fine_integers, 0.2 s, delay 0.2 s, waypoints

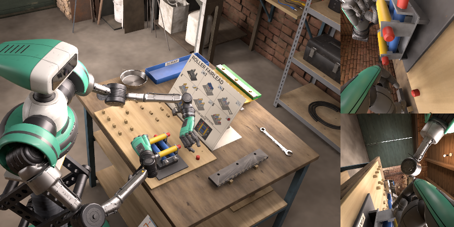R 364 185 101, 18 78 -60, -74 51 44, 0, tips 21 44 80, 17 49 124, 6 44 75, -10 40 66, -23 39 59. L 595 236 74, 64 -39 -67, 50 87 -2, 17, tips 15 -24 124, 15 -69 125, 6 -43 74, -10 -40 66, -21 -39 59. Base. Camera 497 -1088 1417, -2 75 -66, 99 9 8
36402,18466,10098,-9065,22597,9958,0,2126,4385,8030,1701,4948,12426,585,4356,7485,-973,3982,6582,-2262,3877,5938,59537,23630,7442,5912,22411,-2918,1715,1474,-2417,12419,1495,-6931,12500,617,-4333,7416,-1010,-3989,6644,-2104,-3950,5936,0,0,0

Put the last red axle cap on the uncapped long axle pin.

36605,18516,10076,-8829,22668,9972,36,2192,4443,8048,1803,4382,12273,585,4356,7476,-970,3983,6573,-2261,3878,5931,59537,23630,5442,5966,22345,-2851,1719,1485,-2392,12422,1466,-6949,12496,616,-4310,7371,-1013,-3989,6641,-2155,-3955,5879,-52,-34,-2
